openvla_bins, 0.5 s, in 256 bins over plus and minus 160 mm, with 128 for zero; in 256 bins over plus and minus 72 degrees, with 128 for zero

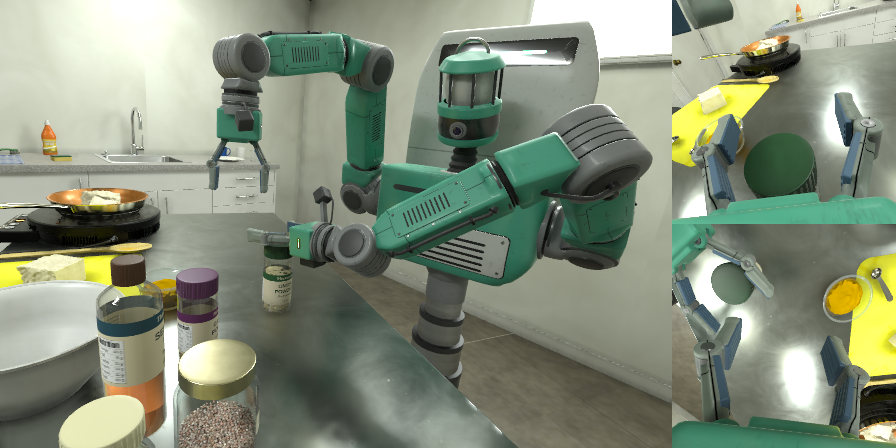R -178 -70 670, -8 96 25, -99 -5 -13, 76. L -125 13 716, -78 -14 61, 63 -15 76, 88. Base. Camera 356, 9 -96 -26

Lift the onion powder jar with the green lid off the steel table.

128 128 128 128 128 128 167 132 179 128 128 128 128 194 128 128 128
